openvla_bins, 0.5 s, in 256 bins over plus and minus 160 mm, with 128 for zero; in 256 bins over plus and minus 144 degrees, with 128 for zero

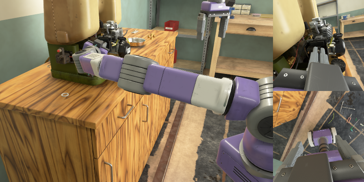R 289 -215 892, -1 90 44, 92 -17 36, 94. L -151 -204 1024, 17 -44 88, 91 41 3, 8. Camera 1315, 1 -90 -44

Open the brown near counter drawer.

128 128 128 128 128 128 255 128 128 128 132 120 145 1
